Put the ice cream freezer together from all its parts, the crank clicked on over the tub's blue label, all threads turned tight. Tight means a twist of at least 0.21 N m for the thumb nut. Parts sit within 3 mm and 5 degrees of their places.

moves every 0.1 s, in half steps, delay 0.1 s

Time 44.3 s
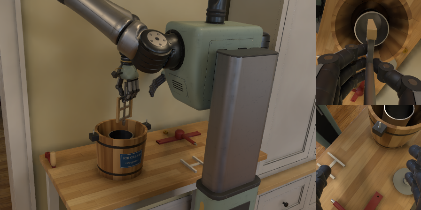C520 R517624631483577439403499525114t500433645i523566647m500565647r477565647e602552656 L473613581501600500422500563001t500511644i523494646m500493646r477495645e426507535

R530488550553456492500e447390486 L487526482499548501500e489516498
R530488550554458498500e470420486 L492536488500524500500e492522509
R532490551554456501500e492442488 L497526494
R530492547550458505500e507460490 L501506499501502501500
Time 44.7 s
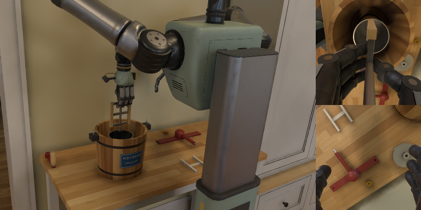C520 R523622643501596471400499493114t500433645i523566647m500565647r477565647e592529654 L470620578500600500445500584001t500511644i523494646m500493646r477495645e424510534

R527492539543464507500e517468491
R522494529531474507500 L504496498
R512496514517488505500
R504498504507496501500
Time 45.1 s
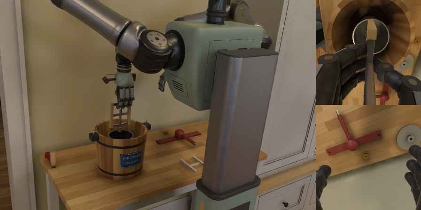C520 R529621652500600499405500469114t500433645i523566647m500565647r477565647e596522652 L470620578500600501445499584001t500511644i523494646m500493646r477495645e424511534

hold
hold
hold
R501498496
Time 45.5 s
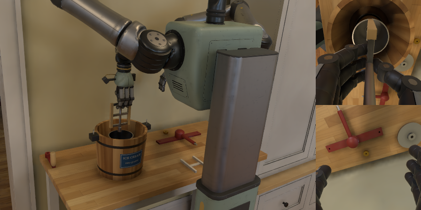C520 R528621652500600500405500469114t500433645i523566647m500565647r477565647e597522652 L470620578500600501445499584001t500511644i523494646m500493646r477495645e424511534

R503498494 L503498497
hold
hold
L501498499
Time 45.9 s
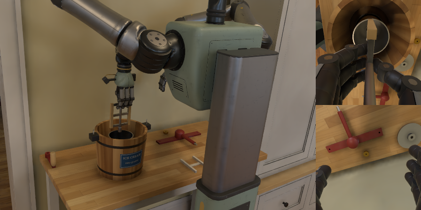C520 R529621652500600500405500469114t500433645i523566647m500565647r477565647e597522652 L470620578500600501445499584001t500511644i523494646m500493646r477495645e424511534

hold
Li500507497r500503499
L503504500
L504514504499500499500
L506526508
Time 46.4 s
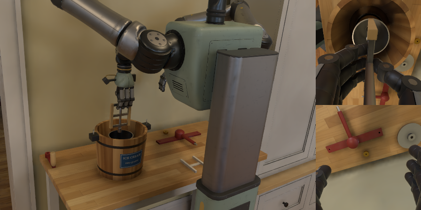C520 R529621652500600500405500469114t500433645i523566647m500565647r477565647e597522652 L470621578500600501445499584001t500511644i523495646m500493646r477494646e424511534

L505536513499500499500
L505544510
L503550506
L503556500501500499500e488556519
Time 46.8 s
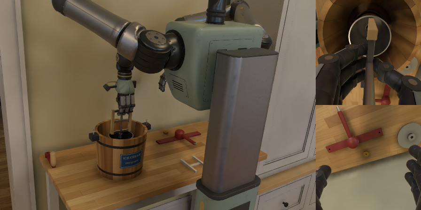C520 R529621652500600500405500469114t500433645i523566647m500565647r477565647e597522652 L471630581501600499445501584001t500511644i523495646m500493646r477494646e424517540

L501564499e487566517
L501570496e489574517
L501572499e489578515
L503574497500502500500e493574513
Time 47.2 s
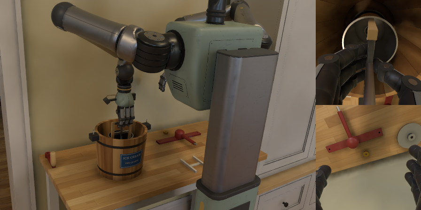C520 R529621652500600500405500469114t500433645i523566647m500565647r477565647e597522652 L471645581501600499445501584001t500511644i523495646m500493646r477494646e422530545

L501568499e501558514
L501556499e505542515
L503540497e500536506
L504526498e497532497
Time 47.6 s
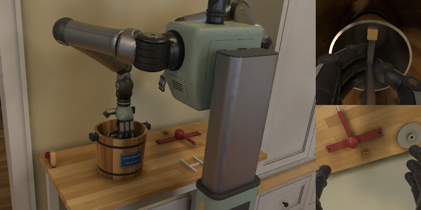C520 R528621652500600500405500469114t500433645i523566647m500565647r477565647e597522652 L471660581501600499446502584001t500511644i523495646m500493646r477494646e421543548

L501518499e494530495
L501510499r500505498e498522496
L503504497
hold
